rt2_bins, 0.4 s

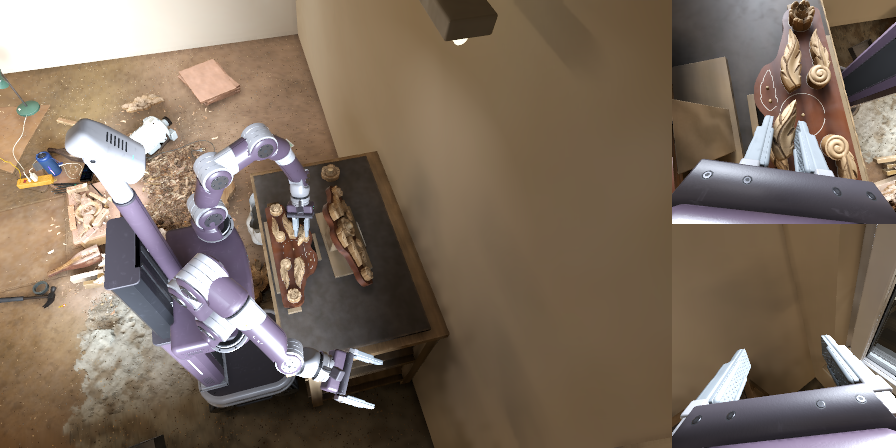R 413 -465 1197, 82 -39 -41, -47 -87 -11, 94. L 356 178 914, -11 -49 -86, -94 34 -7, 30. Base. Camera 252 -675 2302, 15 52 -84, 97 -25 1

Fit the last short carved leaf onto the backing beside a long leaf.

0 128 128 128 128 128 128 0 137 80 117 123 143 184 202 128 128 128
